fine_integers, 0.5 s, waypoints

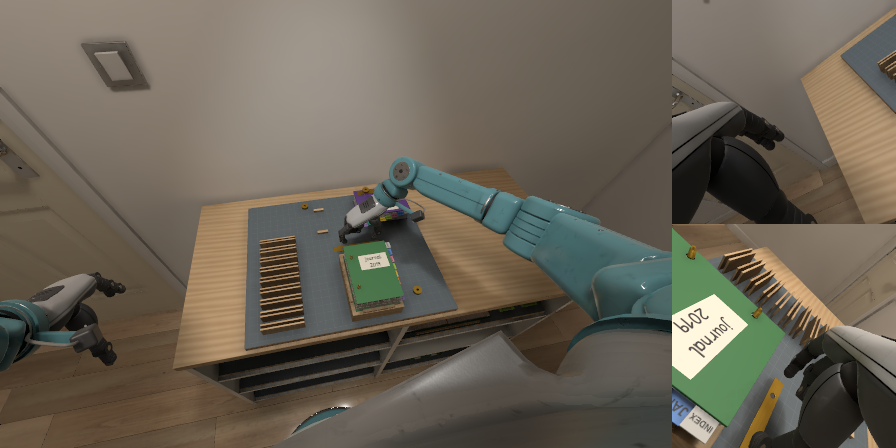R 492 -260 76, -1 0 -100, 22 98 0, 43, tips 15 7 120, 15 87 121, 6 44 74. L 400 237 235, 0 0 -100, -100 0 0, 96, tips 15 12 123, 21 -106 124, 4 -106 125. Base. Head -23 50. Camera 118 -30 664, 59 -25 -77, -39 -92 0
49224,-25984,7609,-3474,-31112,-38,4325,1500,718,12029,1529,8729,12088,634,4356,7438,40029,23675,23550,22200,-22199,-26,9600,1522,1199,12310,2118,-10567,12424,411,-10620,12530,0,0,0,-4050,8799

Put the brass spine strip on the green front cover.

49252,-25935,2464,-3387,-31292,-54,4437,1469,698,12030,1525,8733,12084,634,4355,7496,40023,23678,23554,22199,-22198,-22,9600,1522,1199,12310,2118,-10567,12424,411,-10620,12530,-16,-3,-1,-4035,8803
